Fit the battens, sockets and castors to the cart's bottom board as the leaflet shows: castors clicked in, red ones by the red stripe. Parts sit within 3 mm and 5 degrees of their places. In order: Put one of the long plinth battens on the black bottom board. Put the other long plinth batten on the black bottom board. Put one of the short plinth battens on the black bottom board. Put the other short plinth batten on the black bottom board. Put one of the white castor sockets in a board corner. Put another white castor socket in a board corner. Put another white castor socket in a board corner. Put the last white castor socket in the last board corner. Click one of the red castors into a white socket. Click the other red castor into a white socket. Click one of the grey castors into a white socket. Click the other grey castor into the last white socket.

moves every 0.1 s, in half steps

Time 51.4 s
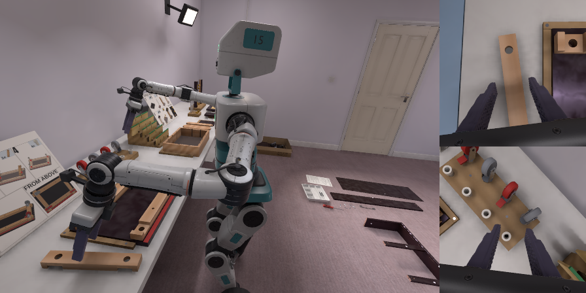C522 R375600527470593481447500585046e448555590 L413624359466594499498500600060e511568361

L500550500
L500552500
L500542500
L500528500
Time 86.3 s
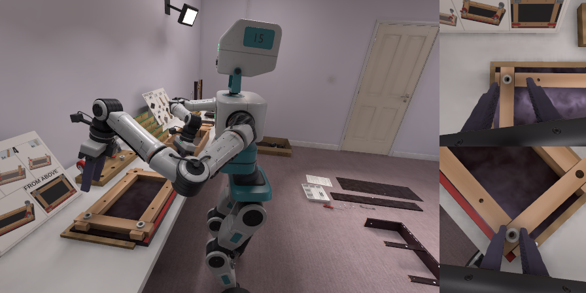C522 R452628465469593480447500585028e442566548 L399600399466594500499500600051e484571372

hold
hold
hold
R500494500
R500480500501500499500
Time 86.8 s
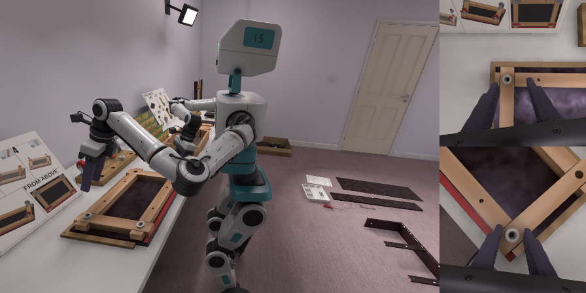C522 R452626466469593480447500585040e442566548 L399600399466594500499500600051e484571372

R481472509
R448470526501502501500
R421474538
R410484546499502501500
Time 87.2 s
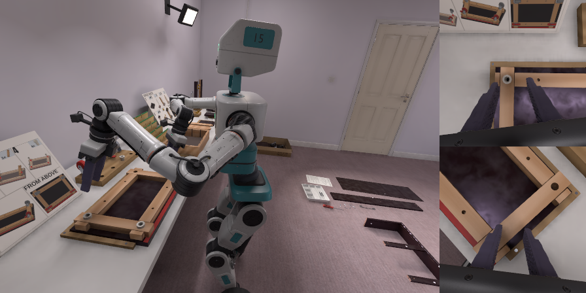C522 R439620472469593481447499585040e441562555 L399600399466594500499500600051e484571372

R405490547499504501503
R404494549499504501500
R404494549
R404494549500502503500
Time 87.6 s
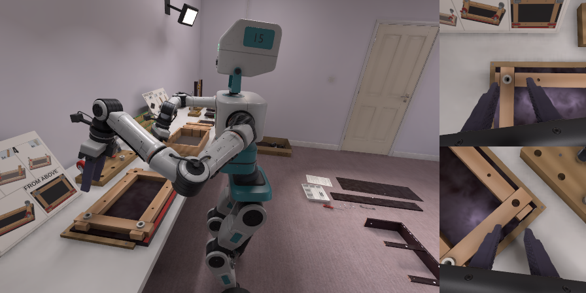C522 R418619483468593481449500586043e442562569 L399600399466594500499500600051e484571372

R405492547498504504500
R405492547
R404494549500504503500
R405494547500504503500
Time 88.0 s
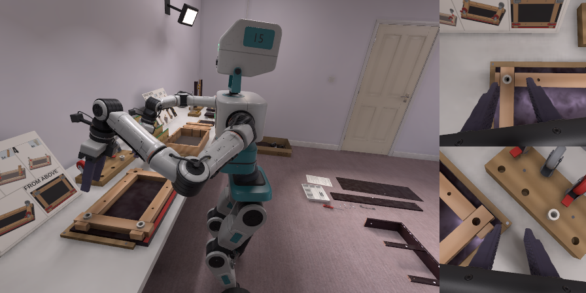C522 R396617494466592481452500587043e444562577 L399600399466594500499500600051e484571372

R407494546
R407494546500504503500
R420494540
R445496528500502503500
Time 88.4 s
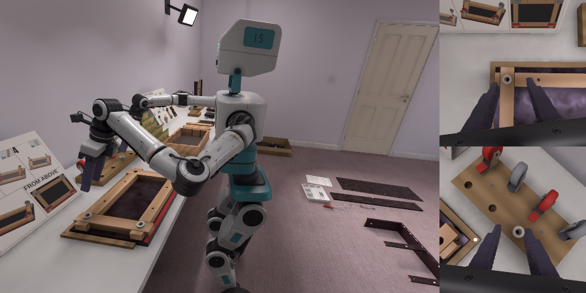C522 R378616503465592481453500588043e444562578 L399600399466594500499500600051e484571372

R468498515
hold
hold
hold
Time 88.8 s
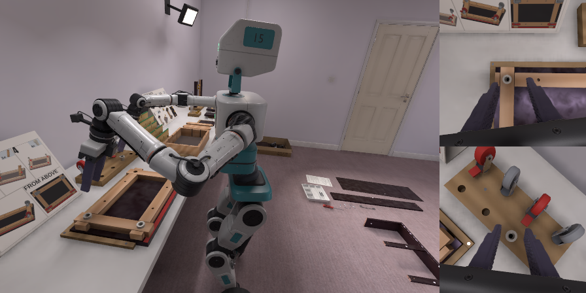C522 R375616505464591481453500588043e444562578 L399600399466594500499500600051e484571372

R500500500
R500506500
R500520500
R501534501
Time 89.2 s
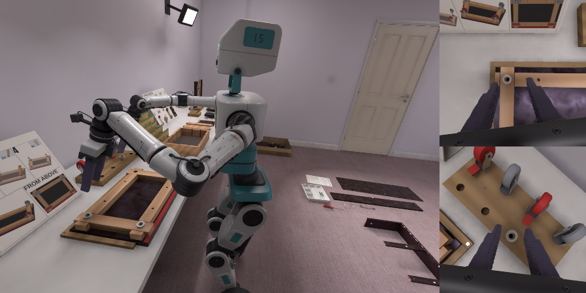C522 R375619505464591482453499589043e444563578 L399600399466594500499500600051e484571372

R501544501497500500500
R500540500
R500528500500500500500
R500514500
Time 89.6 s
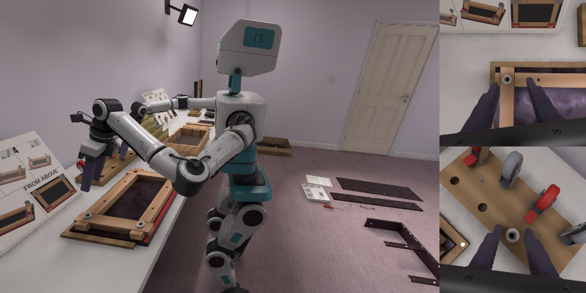C522 R375627505464591481453500588043e444567578 L399600399466594500499500600051e484571372

R500506500
hold
hold
R500500500500500500460
R500500500500500500460
